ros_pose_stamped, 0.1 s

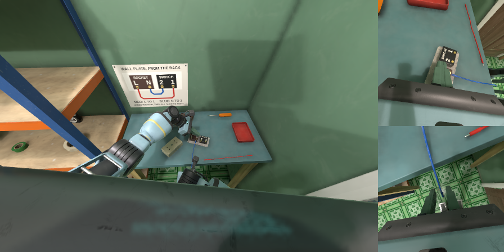R 319 19 767, 40 -1 -92, -1 -100 1, 24. L 540 -1 844, -4 -72 -69, -100 6 0, 0. Base. Head 5 49. Camera 84 7 1441, 65 6 -75, 9 -100 0
right_pose: {position: {x: 0.3194, y: 0.0190, z: 0.7673}, orientation: {x: 0.979, y: -0.002, z: 0.206, w: 0.007}}
right_gripper: {position: 0.0236}
left_pose: {position: {x: 0.5400, y: -0.0010, z: 0.8443}, orientation: {x: 0.630, y: -0.670, z: 0.269, w: 0.286}}
left_gripper: {position: 0.0000}
base: {forward: 0.0000, left: 0.0000, turn_left: 0.000}
head: {pan: 0.094, tilt: 0.856}

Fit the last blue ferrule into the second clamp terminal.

right_pose: {position: {x: 0.3194, y: 0.0189, z: 0.7672}, orientation: {x: 0.979, y: -0.001, z: 0.205, w: 0.007}}
left_pose: {position: {x: 0.5380, y: 0.0003, z: 0.8361}, orientation: {x: 0.634, y: -0.670, z: 0.262, w: 0.284}}
left_gripper: {position: 0.0004}
base: {forward: -0.0002, left: 0.0001, turn_left: 0.000}
